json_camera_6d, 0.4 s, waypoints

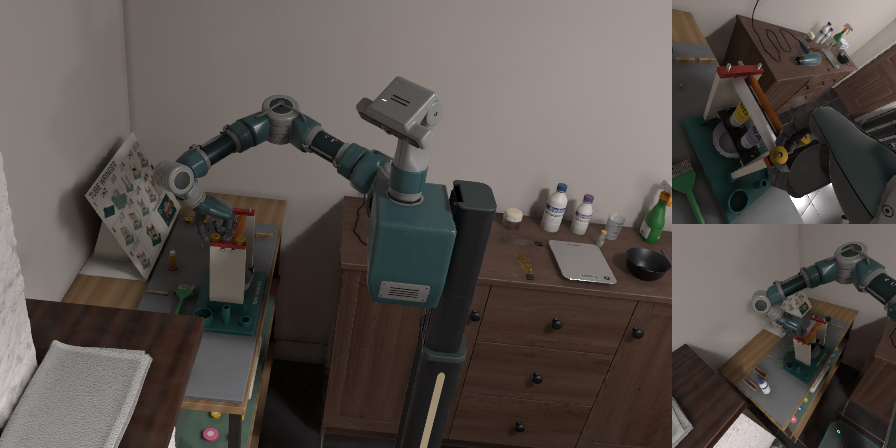R -305 29 1682, -10 84 53, 86 -20 47, 30, tips 15 24 124, 24 69 125, 6 69 125, -10 40 66, -21 39 59. Base. Camera 1194, 10 -85 -52
{"arm": {"position": [-0.305, 0.029, 1.682], "rotation": [-0.503, -0.504, 0.702, 0.859, -0.201, 0.471], "gripper": 0.030, "thumb": [0.015, 0.024, 0.124], "index": [0.024, 0.069, 0.125], "middle": [0.006, 0.069, 0.125], "ring": [-0.010, 0.040, 0.066], "little": [-0.021, 0.039, 0.059]}, "base": [0.000, 0.000, 0.000]}

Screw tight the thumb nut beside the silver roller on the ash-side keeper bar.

{"arm": {"position": [-0.304, 0.028, 1.684], "rotation": [-0.476, -0.511, 0.716, 0.874, -0.184, 0.449], "gripper": 0.019, "thumb": [0.015, 0.030, 0.124], "index": [0.024, 0.063, 0.125], "middle": [0.006, 0.063, 0.126], "ring": [-0.010, 0.040, 0.066], "little": [-0.022, 0.039, 0.059]}, "base": [0.000, 0.000, 0.000]}
